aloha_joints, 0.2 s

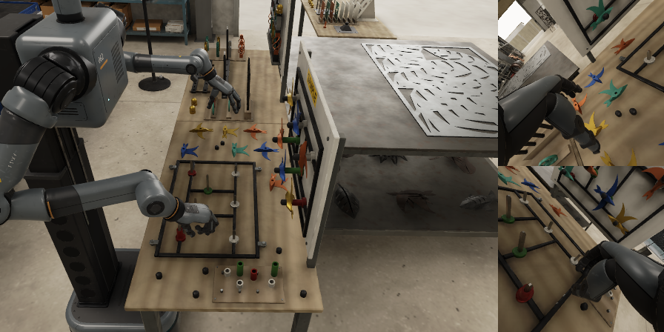R joints -32 35 -16 130 22 -47 3, 376 -237 98, 5 6 -100, 93 36 7, 26, tips 17 25 123, 25 68 125, 6 68 124, -13 40 66. L joints -28 43 7 125 43 -57 1, 415 401 152, -1 0 -100, -99 16 1, 96, tips 17 13 122, 29 -106 123, 6 -107 125, -18 -107 121. Torso joints 775. Base. Camera 485 -966 913, 3 79 -62, 100 -1 4
[-0.485, 0.748, 0.125, 2.178, 0.742, -1.001, 0.022, 1.00, 0.017, 0.013, 0.122, 0.029, -0.106, 0.123, 0.006, -0.107, 0.125, -0.018, -0.107, 0.121, -0.561, 0.605, -0.280, 2.277, 0.376, -0.813, 0.055, 0.27, 0.017, 0.025, 0.123, 0.025, 0.068, 0.125, 0.006, 0.068, 0.124, -0.013, 0.040, 0.066, 0.775, 0.000, 0.000, 0.000]

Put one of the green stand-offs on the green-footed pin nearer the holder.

[-0.485, 0.748, 0.125, 2.178, 0.742, -1.002, 0.022, 1.00, 0.017, 0.013, 0.122, 0.029, -0.106, 0.123, 0.006, -0.107, 0.125, -0.018, -0.107, 0.121, -0.386, 0.771, -0.242, 2.146, 0.681, -0.790, -0.080, 0.28, 0.017, 0.025, 0.123, 0.026, 0.069, 0.125, 0.006, 0.067, 0.124, -0.013, 0.040, 0.066, 0.775, 0.000, 0.000, 0.000]
